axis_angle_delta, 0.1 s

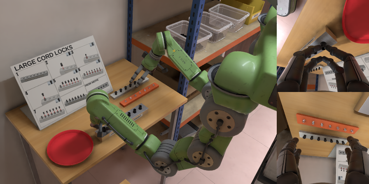R 591 -186 105, 39 2 -92, -6 100 0, 126, tips 18 -74 147, 18 74 147, -18 74 147, -18 -74 147. L 553 150 57, 24 -38 -89, 84 54 0, 8, tips 19 13 146, 18 -11 146, -18 -7 146, -18 4 147. Base. Camera -24 780 943, 42 -64 -64, -81 -58 4

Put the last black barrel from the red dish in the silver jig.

right position: 0.0 0.0 0.0
left position: 0.0 0.0 -0.2; gripper: 0.0; thumb: 0.0 -1.0 -0.5; index: 0.2 1.5 -0.7; middle: 0.0 1.5 -0.8; ring: 0.0 -1.7 -0.8
base: 0.0 0.0 0.0
